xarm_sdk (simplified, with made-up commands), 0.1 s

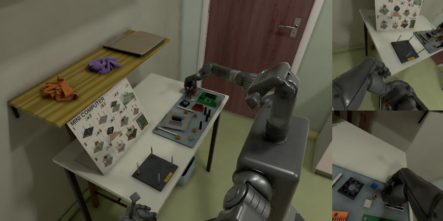R 568 -599 40, 3 16 -99, 99 -16 0, 11, tips 15 29 124, 15 65 126, 7 43 74, -10 40 66, -21 39 59. L 332 254 96, -42 -66 -63, -90 23 37, 20, tips 15 -29 124, 21 -64 125, 4 -64 125, -12 -65 122, -27 -67 109. Base. Camera 43 653 990, 37 -67 -64, -87 -49 0
right.set_servo_cartesian([567.7, -599.0, 39.7, -179.9, -9.4, 80.6])
right.set_gripper_position(93)
right.move_thumb(15.0, 28.7, 124.3)
right.move_index(15.1, 65.2, 125.7)
right.move_middle(6.6, 43.2, 74.0)
right.move_ring(-9.7, 40.3, 66.3)
right.move_little(-21.0, 39.1, 59.5)
left.set_servo_cartesian([332.1, 254.1, 95.7, 149.2, -43.2, -81.9])
left.set_gripper_position(174)
left.move_thumb(15.3, -29.3, 124.3)
left.move_index(20.9, -64.0, 125.1)
left.move_middle(4.1, -63.9, 125.5)
left.move_ring(-12.4, -64.8, 121.7)
left.move_little(-27.4, -66.9, 109.1)
base.move(0.0, 0.0, 0.0)

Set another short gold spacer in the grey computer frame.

right.set_servo_cartesian([567.6, -598.2, 37.1, -179.9, -9.4, 80.6])
right.set_gripper_position(90)
right.move_thumb(15.1, 28.8, 125.0)
right.move_index(15.0, 65.1, 125.7)
right.move_middle(6.6, 43.2, 74.2)
right.move_ring(-10.4, 40.3, 66.3)
right.move_little(-21.2, 39.2, 59.2)
left.set_servo_cartesian([332.1, 254.1, 95.7, 149.2, -43.3, -81.8])
left.set_gripper_position(173)
left.move_thumb(15.3, -29.5, 124.3)
left.move_index(20.9, -63.7, 125.6)
left.move_middle(4.1, -63.8, 125.5)
left.move_ring(-12.4, -65.3, 121.7)
left.move_little(-27.3, -66.7, 109.0)
base.move(0.1, -0.1, 0.0)
